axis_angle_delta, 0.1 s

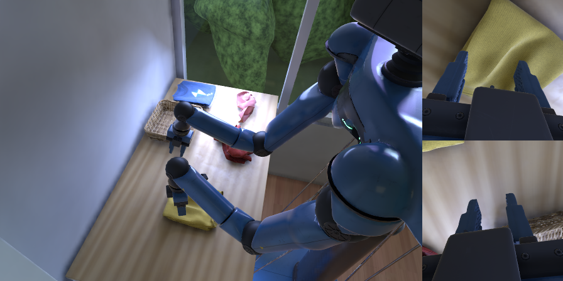R 581 -161 116, 16 7 -98, 99 0 16, 36. L 494 49 78, -1 1 -100, 40 -92 -1, 64. Base. Camera 280 533 1036, 15 -64 -75, -97 -25 3

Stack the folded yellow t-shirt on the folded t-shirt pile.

right position: -0.1 0.3 -0.1; rotation: -0.02 1.00 0.00 0.7
left position: 0.5 0.5 0.1; rotation: 0.04 -0.04 -1.00 9.0
